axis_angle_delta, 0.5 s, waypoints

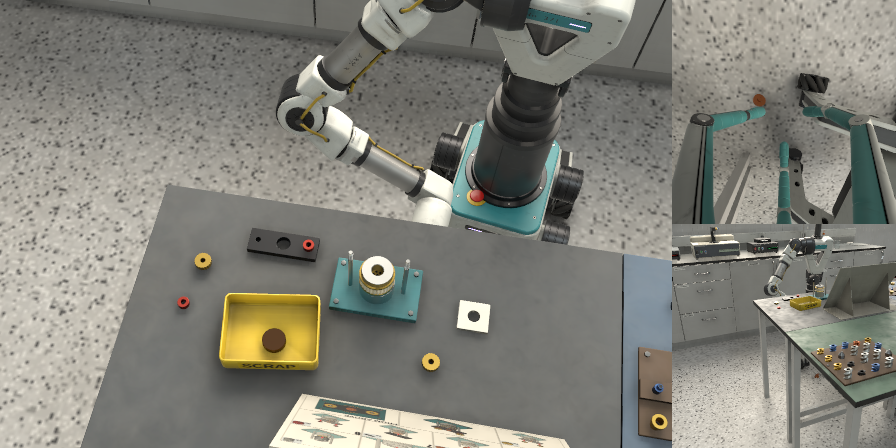R 292 -124 283, 0 1 -100, -94 34 0, 65, tips 0 -39 199, 34 20 199, -34 20 199. Base. Camera 1141 -25 2065, -46 -17 -87, -33 94 -1

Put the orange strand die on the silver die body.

position: 9.0 4.7 -5.8; rotation: 0.00 0.00 1.00 62.0; gripper: 6.6; thumb: 0.0 0.0 0.0; index: 0.0 0.0 0.0; middle: 0.0 0.0 0.0
base: 0.0 0.0 0.0
